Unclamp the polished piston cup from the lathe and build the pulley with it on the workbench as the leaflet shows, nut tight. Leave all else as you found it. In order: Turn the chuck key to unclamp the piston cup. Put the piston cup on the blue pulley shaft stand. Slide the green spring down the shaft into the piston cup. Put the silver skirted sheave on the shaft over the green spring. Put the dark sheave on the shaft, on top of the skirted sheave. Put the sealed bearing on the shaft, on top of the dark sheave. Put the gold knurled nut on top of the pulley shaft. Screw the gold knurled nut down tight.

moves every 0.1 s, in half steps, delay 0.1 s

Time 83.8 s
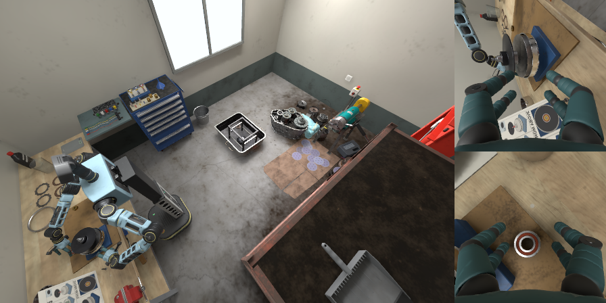C558 R184852262495587450400500509074t519455631i519545631m481545631r481456630e202782361 L276825262417548530546588487048t519532631i519468631m481468631r481532631e380767284

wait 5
R506512502
R509526502
R512536502
R509538502t500507500i500494500m500494500r500507500
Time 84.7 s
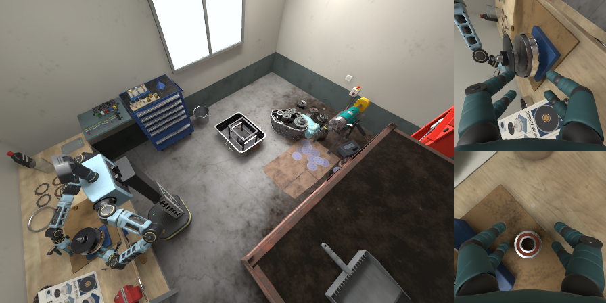C558 R185854262495587451400500509074t519455631i519545631m481545631r481456630e204783360 L276825262417548530546588487048t519532631i519468631m481468631r481532631e380767284

R506534502t500513500i500488500m500487500r500513500
R503528503t500513500i500488500r500513500
R503520503t500512500i500488500m500488500r500512500
R502510504i500492500m500499500r500501500
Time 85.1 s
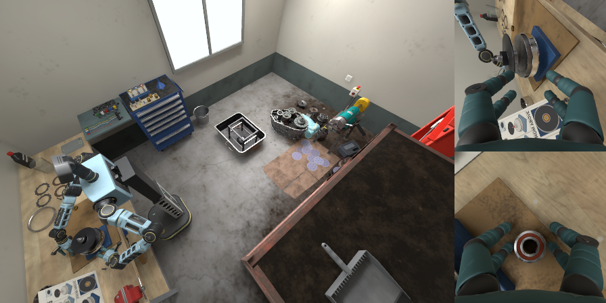C558 R186860261495587450400500509051t519467631i519535631m481536631r481465631e207784358 L276825262417548530546588487048t519532631i519468631m481468631r481532631e380767284

Rt500504499i500492499m500489499r500510499
Rt500511497i500480494m500474494r500525494
Rt500519493i500468487m500461486r500539486
Rt500519493i500470487m500458484r500541484
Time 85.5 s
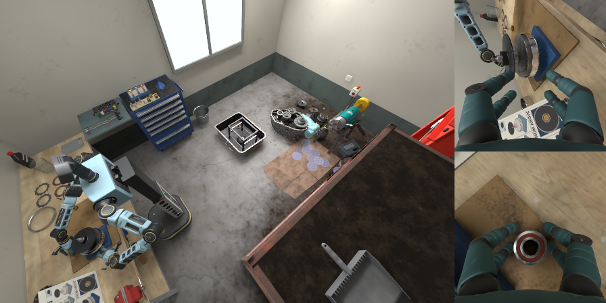C558 R186861262495587451400500509024t519478629i519519629m481534631r481467631e208784357 L276825262417548530546588487048t519532631i519468631m481468631r481532631e380767284

Rt500511496i500483492m500459484
Rt500501500i500498500m500461486r500539486
Rt500486506i500523510m500489500r500510500
Rt500486506m500487500r500511500
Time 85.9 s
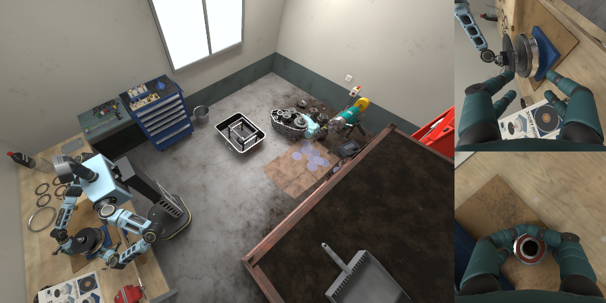C558 R186861262495587451400500509000t519489625i519502622m481534631r481467631e208784357 L276825262417548530546588487048t519532631i519468631m481468631r481532631e380767284

Rm500485500r500514500
Rm500483498r500516499
R500498503m500481497r500518498
R500484503i500502500m500479497r500520497
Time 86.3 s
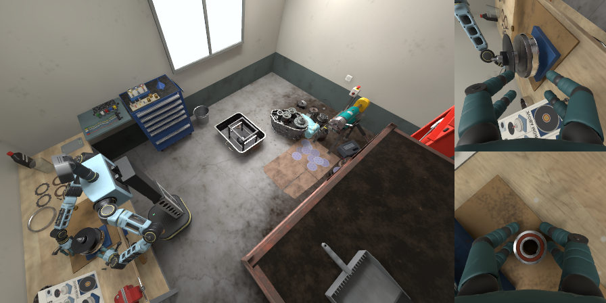C558 R186860262495587451400500509031t519476631i519523631m481534632r481466632e207784357 L276825262417548530546588487048t519532631i519468631m481468631r481532631e380767284

R500466503m500477496r500522496
R500440503m500476495r500523495e463484524
R499420504m500474494r500525495
R502396504m500473493r500527494
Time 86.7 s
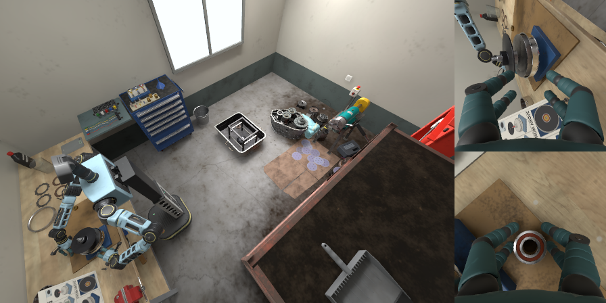C558 R186855261495587450400500509033t519475631i519525631m481534633r481466633e203782361 L276825261417548530546588487048t519532631i519468631m481468631r481532631e380767284

R503374505m500471492r500529493
R503360505m500470491r500530492
R503352505m500468491r500532491e455448518
R506348505m500467490r500533490e459444513
